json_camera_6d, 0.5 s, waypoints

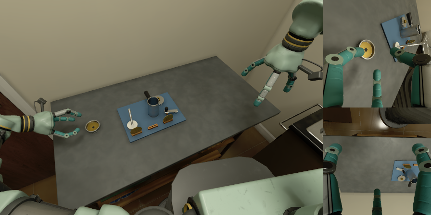R 340 -68 534, -4 63 78, -100 -6 0, 142, tips 0 -82 147, 71 41 147, -71 41 147. L -377 61 695, 63 2 78, 51 -76 -39, 59, tips 0 38 147, 32 -19 147, -32 -19 146. Base. Camera 697, 4 -62 -78
{"right": {"position": [0.340, -0.068, 0.534], "rotation": [-0.053, 0.776, -0.628, -0.998, -0.065, 0.004], "gripper": 0.142, "thumb": [0.000, -0.082, 0.147], "index": [0.071, 0.041, 0.147], "middle": [-0.071, 0.041, 0.147]}, "left": {"position": [-0.377, 0.061, 0.695], "rotation": [-0.588, -0.646, 0.487, 0.511, -0.764, -0.395], "gripper": 0.059, "thumb": [0.000, 0.038, 0.147], "index": [0.032, -0.019, 0.147], "middle": [-0.032, -0.019, 0.146]}, "base": [0.000, 0.000, 0.000]}

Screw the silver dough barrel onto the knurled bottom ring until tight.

{"right": {"position": [0.340, -0.068, 0.534], "rotation": [-0.053, 0.776, -0.629, -0.998, -0.066, 0.003], "gripper": 0.142, "thumb": [0.000, -0.082, 0.147], "index": [0.071, 0.041, 0.147], "middle": [-0.071, 0.041, 0.147]}, "left": {"position": [-0.288, 0.014, 0.687], "rotation": [-0.830, -0.195, 0.523, 0.261, -0.964, 0.056], "gripper": 0.085, "thumb": [0.000, 0.051, 0.147], "index": [0.044, -0.025, 0.147], "middle": [-0.044, -0.025, 0.146]}, "base": [0.000, 0.000, 0.000]}
